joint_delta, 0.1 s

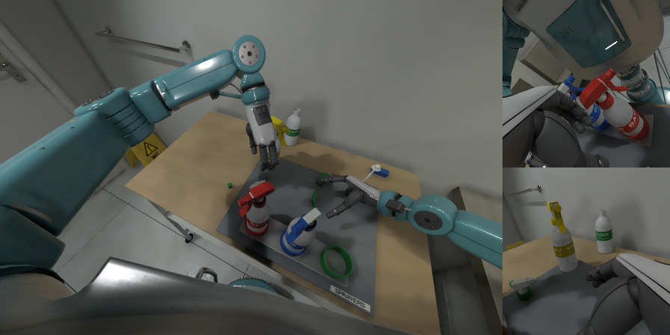R joints 47 69 -72 116 79 -18 44, 417 -158 939, -14 74 -66, 99 16 -3, 96, tips 16 -12 123, 21 105 124, 4 106 125. L joints 85 20 -71 81 114 -98 -79, 422 52 1066, 1 0 -100, 81 59 1, 44, tips 16 -17 124, 21 -77 125, 4 -76 125. Torso joints 347. Base. Camera 129 15 1397, 61 12 -78, 20 -98 0

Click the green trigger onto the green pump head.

R462459548494237427707500t500500500i500500500m500500500 L449519484497458546480499t501500500i499500500m500500500
